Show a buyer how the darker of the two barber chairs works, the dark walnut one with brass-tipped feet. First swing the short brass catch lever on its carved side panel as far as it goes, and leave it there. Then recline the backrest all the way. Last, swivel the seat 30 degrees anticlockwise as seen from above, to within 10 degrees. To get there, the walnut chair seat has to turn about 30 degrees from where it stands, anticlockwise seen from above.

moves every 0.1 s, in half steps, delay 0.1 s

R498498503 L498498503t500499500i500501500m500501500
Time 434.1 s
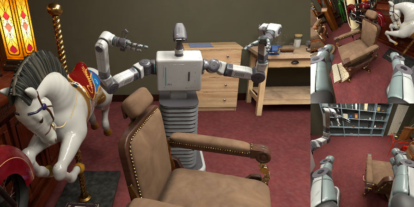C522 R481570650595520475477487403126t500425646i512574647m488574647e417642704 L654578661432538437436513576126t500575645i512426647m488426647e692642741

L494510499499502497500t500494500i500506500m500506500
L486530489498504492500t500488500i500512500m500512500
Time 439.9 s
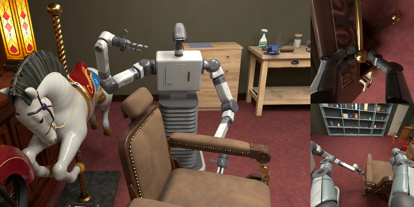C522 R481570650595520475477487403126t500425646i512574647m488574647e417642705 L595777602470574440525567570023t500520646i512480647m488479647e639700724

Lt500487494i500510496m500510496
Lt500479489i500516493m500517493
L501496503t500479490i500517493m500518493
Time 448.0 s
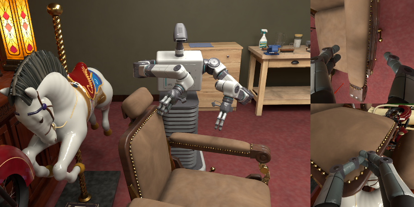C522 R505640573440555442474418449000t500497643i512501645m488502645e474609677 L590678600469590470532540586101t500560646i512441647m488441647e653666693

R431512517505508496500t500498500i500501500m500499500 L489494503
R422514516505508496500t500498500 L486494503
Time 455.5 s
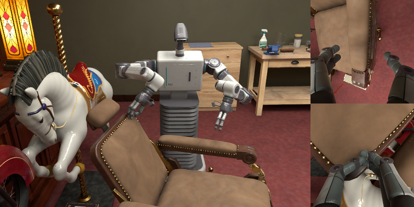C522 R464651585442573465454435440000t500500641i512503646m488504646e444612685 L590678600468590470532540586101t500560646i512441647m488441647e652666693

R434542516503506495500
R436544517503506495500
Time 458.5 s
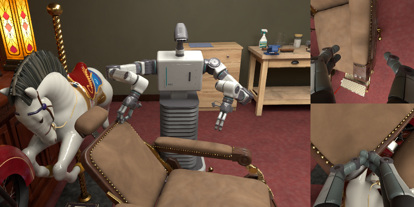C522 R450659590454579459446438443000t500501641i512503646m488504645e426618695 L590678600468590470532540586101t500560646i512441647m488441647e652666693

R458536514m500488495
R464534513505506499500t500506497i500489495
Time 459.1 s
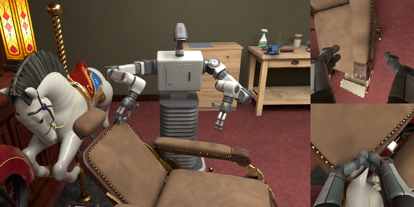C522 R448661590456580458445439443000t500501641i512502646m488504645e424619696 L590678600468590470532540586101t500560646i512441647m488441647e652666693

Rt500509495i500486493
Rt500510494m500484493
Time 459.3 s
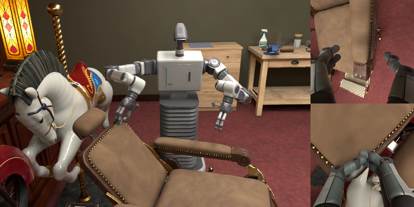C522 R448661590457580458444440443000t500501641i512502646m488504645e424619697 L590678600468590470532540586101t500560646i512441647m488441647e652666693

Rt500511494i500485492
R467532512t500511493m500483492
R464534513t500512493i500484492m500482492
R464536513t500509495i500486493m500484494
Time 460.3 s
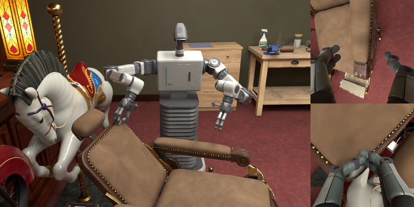C522 R446662591458580457443440444000t500500641i512502646m488504645e422620698 L590678600468590470532540586101t500560646i512441647m488441647e652666693

Ri500483491
R467534512507506500500t500513493
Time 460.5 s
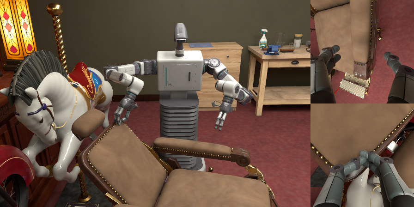C522 R446662591458580457444440444000t500502640i512502645m488503645e422620698 L590678600468590470532540586101t500560646i512441647m488441647e652666693

R468534513
hold
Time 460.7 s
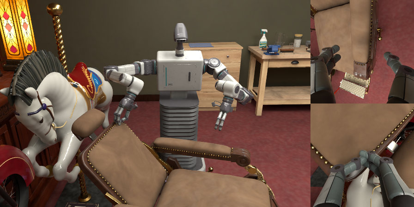C522 R446662590458580457443440443000t500502640i512501645m488503645e422620698 L590678600468590470532540586101t500560646i512441647m488441647e652666693

R474530512t500510495i500486493m500484494 L493500500
R489516510t500489507i500507504m500505504 L491510495
R509496508t500451512i500536508m500543508 L487524490502498501500
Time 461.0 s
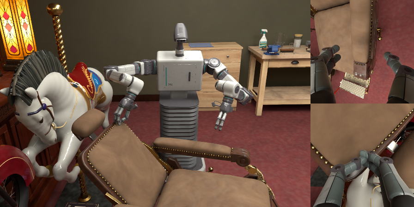C522 R446662590458580458443440443000t500502640i512502645m488503645e423620698 L590678600468590470532540586101t500560646i512441647m488441647e652666693

R534472514t500428506i500562504m500565503 L487530487
R559450522t500427503i500556500m500561499 L488532488502498501500
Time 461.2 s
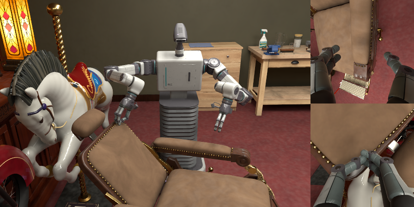C522 R447662591457581460443441443000t500499643i512510649m488510649e424619697 L588681599468590471532539586101t500560646i512441647m488441647e651667692

R578448538t500435492i500539495m500538493 L495536490500498500500
R579436548t500469489i500522493 L496538488502496501500
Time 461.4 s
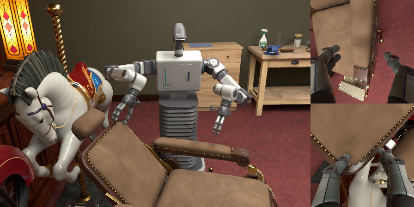C522 R451657593457581461442442443091t500447652i512552653m488558652e425617696 L586684598468590471531539587101t500560646i512441647m488441647e650668692

R573436565t500491496i500512496 L495536490
R560444574t500502501 L490534489
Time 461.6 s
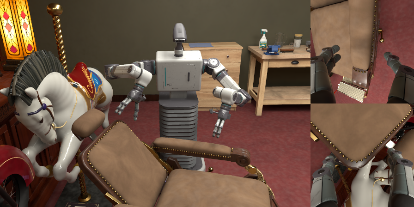C522 R458652596457581460442442443125t500425646i512565650m488570648e427615695 L586688596469590471531539587101t500560646i512441647m488441647e649669693

R546456575t500505502 L487536487
R532466566t500504502 L483534485500498500500
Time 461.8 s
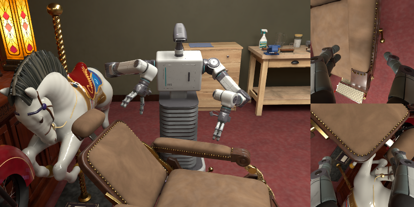C522 R467645605457581460442441443126t500421644i512573647m488573647e427612696 L586692595468590471530538588101t500560646i512441647m488441647e648670693

R523476551 L485536486
R516482538 L490532489
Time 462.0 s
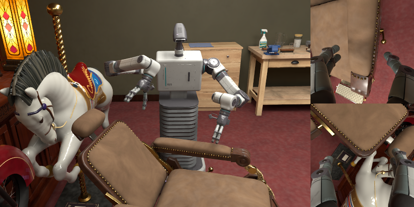C522 R470641612457581460442441443126t500424645i512574647m488574647e426611697 L584696593468590471529538588101t500560646i512441647m488441647e646671692

R511490521 L496520495
hold
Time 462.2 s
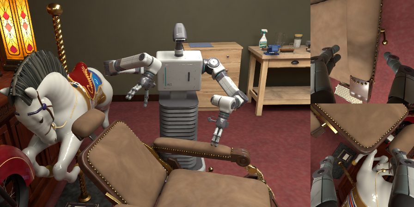C522 R472640616457581460442441443126t500425646i512574647m488574647e425610697 L583700592469590471529538588101t500560646i512441647m488441647e644672692

R501498503
hold
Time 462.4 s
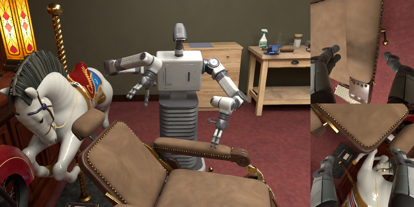C522 R473639616457581461442442443126t500425646i512574647m488574647e425610697 L583700591468590471529538588101t500560646i512441647m488441647e644672692

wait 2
R503498499
R505500499
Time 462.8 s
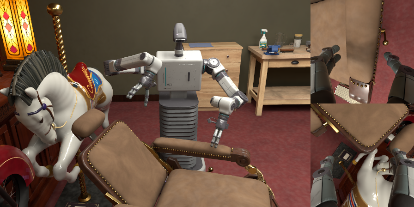C522 R472639616457581461442442443126t500425646i512574647m488574647e425610697 L583700591469590471529538588101t500560646i512441647m488441647e644672692

hold
hold
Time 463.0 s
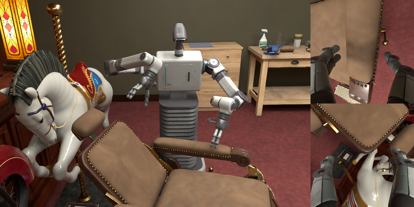C522 R473639616457581461442442443126t500425646i512574647m488574647e426610697 L583700591469590471529538588101t500560646i512441647m488441647e644672692

hold
L498514496502500501500t500494500i500503500m500503500
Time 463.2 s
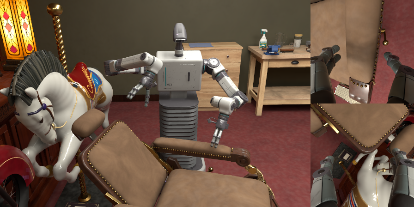C522 R473640616457581461442442443126t500425646i512574647m488574647e426610697 L583701591469590471529538588101t500560646i512441647m488441647e644672692

L494528491m500504500
L490536489i500504500
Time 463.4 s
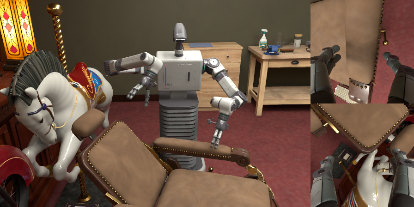C522 R473639616457581461442442443126t500425646i512574647m488574647e426610697 L583703591468591472529538588098t500557646i512442647m488442647e644672692

L488530488i500504500m500504500
L492524490i500504500m500504500
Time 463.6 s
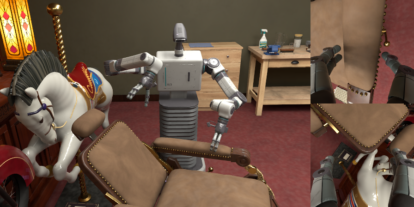C522 R473640616457581461442442443126t500425646i512574647m488574647e426610697 L582705590468591472529537588093t500554646i512444647m488444647e642673691

L494516494i500504500m500504500
L497510498t500498500i500504500m500504500
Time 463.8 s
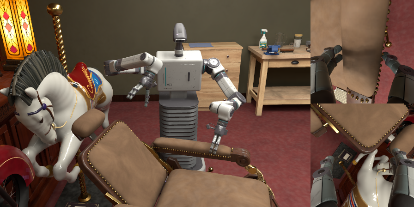C522 R473640616457581461442442443126t500425646i512574647m488574647e426610697 L581709588468591472529537588090t500554646i512447647m488447647e640674691

L498506499t500497500i500504500m500504500
Li500504500m500504500
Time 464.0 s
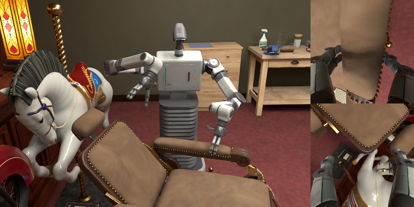C522 R473640616457581461442442443126t500425646i512574647m488574647e426610697 L580710588468591472529538588087t500553646i512449647m488449647e640674691

Lt500497500i500504500m500504500
Lt500502500i500504500m500505500
Li500504500m500505500
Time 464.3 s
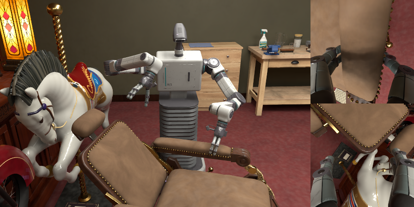C522 R473640616457581461442442443126t500425646i512574647m488574647e426610697 L580710588468591472529538588082t500552646i512452647m488453647e639674691

Li500499500m500505500
Lm500505500
L498498503500498500500t500494500i500503500m500503500
L492498505499496502500t500483499i500511499m500510499
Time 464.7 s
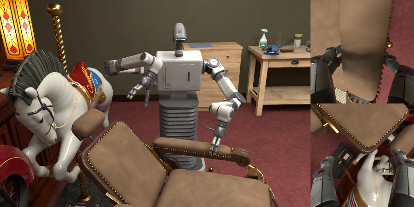C522 R473640616457581461442442443126t500425646i512574647m488574647e426610697 L580710587468591472529538588083t500554646i512452647m488456647e639674691

L484498504499494502500t500473497i500519498m500517498
L476496502500492500500t500472496i500520498m500521497
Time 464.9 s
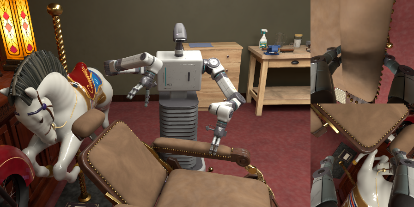C522 R473640616457581461442442443126t500425646i512574647m488574647e426610697 L580710588468590471527538589078t500550646i512454647m488457647e639674691

L462496500500490500500t500471496i500522498m500523497
L449496499499488502500t500470496i500520498
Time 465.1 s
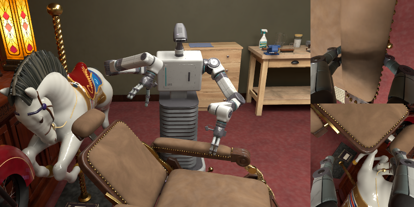C522 R474639616457581461442442443126t500425646i512574647m488574647e426610697 L580710587471591471525537590076t500550645i512456646m488458646e638674691

L433496499498484503500i500519498m500520497
L420496496497482505500
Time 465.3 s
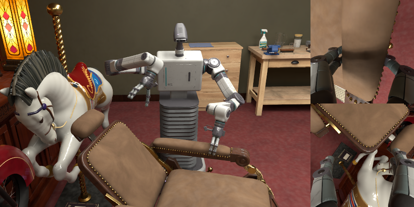C522 R474639616457581461442441443126t500425646i512574647m488574647e426610697 L578710587473591470522537590076t500551645i512458646m488460647e637674690

L412496495498480508500
L406496492498478508500
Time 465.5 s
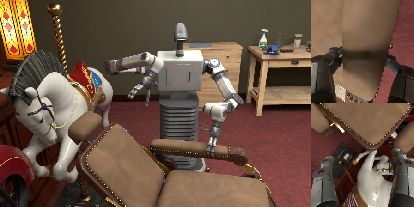C522 R474639616457581461442441443126t500425646i512574647m488574647e426610697 L575710587475591468519537591076t500552645i512459646m488460646e634675689

L406496489498478508500
L410496487496478507500e440494482
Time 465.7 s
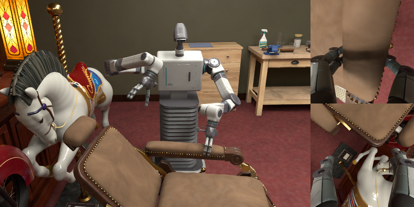C522 R473639616457581461442442443126t500425646i512574647m488574647e425610697 L567710586477591467511536592076t500552645i512459646m488461646e629675687

L420496486497478505500
L431496486495478504500
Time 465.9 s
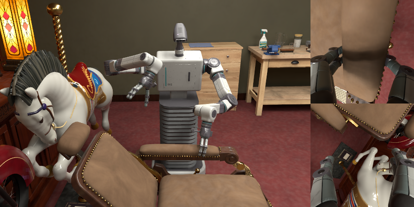C522 R473640616457581461442442443126t500425646i512574647m488574647e425610697 L560710584479591465504537593076t500552645i512458646m488461646e624674686

R501496503 L440496487496482502500
R502496504 L452496487497484501500t500470497i500520498m500520497
